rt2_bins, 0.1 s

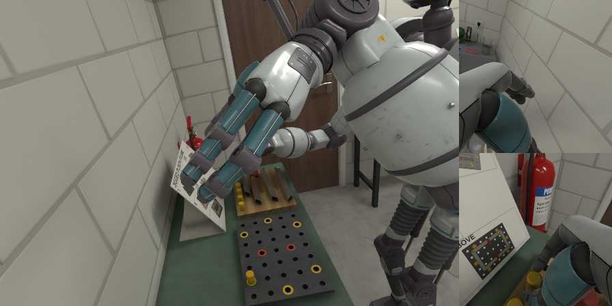R 695 -318 906, 40 11 -91, 25 -97 0, 17, tips 22 32 153, 23 84 155, 9 54 93. L 708 501 1461, 81 -5 -59, -9 -99 -5, 119, tips 21 14 152, 30 -130 154, 6 -130 154. Base. Camera 676 799 1596, 3 -90 -44, -98 7 -19

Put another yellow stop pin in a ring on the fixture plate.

0 128 128 128 128 128 128 231 128 128 128 128 128 128 128 128 128 128 128 128 128 128 128 0 128 128 128 128 128 128 128 128 128 128 128 128
